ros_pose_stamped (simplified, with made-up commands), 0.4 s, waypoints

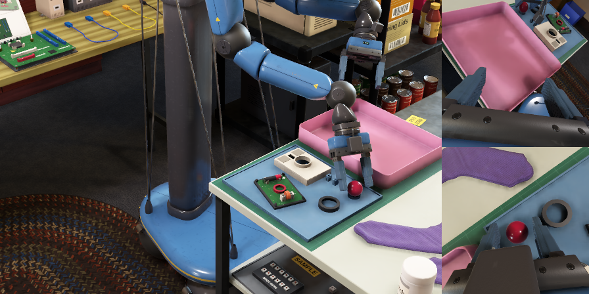R 570 -295 44, 44 -44 -78, -71 -71 0, 57. L 431 61 133, 25 -74 -62, -91 -41 13, 94. Base. Camera 1014 -1709 1093, -42 72 -55, 86 51 0
right_pose: {position: {x: 0.5701, y: -0.2951, z: 0.0437}, orientation: {x: 0.872, y: -0.361, z: 0.304, w: 0.126}}
right_gripper: {position: 0.0567}
left_pose: {position: {x: 0.4313, y: 0.0605, z: 0.1327}, orientation: {x: 0.771, y: -0.467, z: 0.330, w: 0.282}}
left_gripper: {position: 0.0940}
base: {forward: 0.0000, left: 0.0000, turn_left: 0.000}

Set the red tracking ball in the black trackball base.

right_pose: {position: {x: 0.5699, y: -0.2956, z: 0.0370}, orientation: {x: 0.873, y: -0.360, z: 0.305, w: 0.124}}
left_pose: {position: {x: 0.4310, y: 0.0604, z: 0.1328}, orientation: {x: 0.771, y: -0.467, z: 0.330, w: 0.281}}
